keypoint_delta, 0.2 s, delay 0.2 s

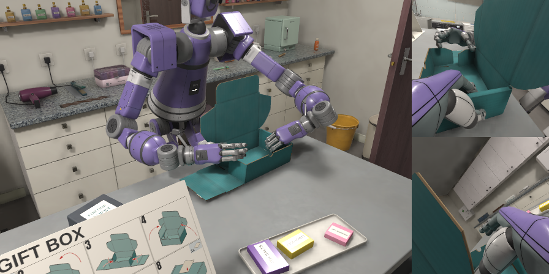R 79 521 992, 84 14 53, 55 -32 -77, 92, tips 16 -8 124, 21 98 127, 4 100 125, -13 93 123. L 240 587 1139, -39 76 52, 82 2 58, 4, tips 15 -49 121, 21 -67 124, 4 -68 124, -12 -67 121. Base. Camera 1467, -1 44 90, 100 3 0

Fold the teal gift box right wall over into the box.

R436481453500510495496503513t500504500i500502499m500497500r500505499 L505502500486490504494490508t505471482i499521493m500507498r500505499 B500500500
